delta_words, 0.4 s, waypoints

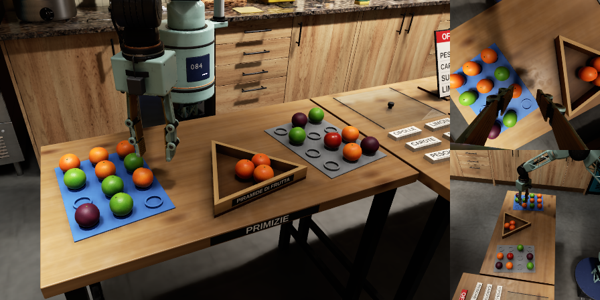R -168 474 758, 1 100 1, 97 -1 -24, 67. Base. Camera 591, 1 53 85, 100 -2 0

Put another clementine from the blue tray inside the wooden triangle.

R left 39 down 28 near 8 ccw 1 tipleft 1 B500500500
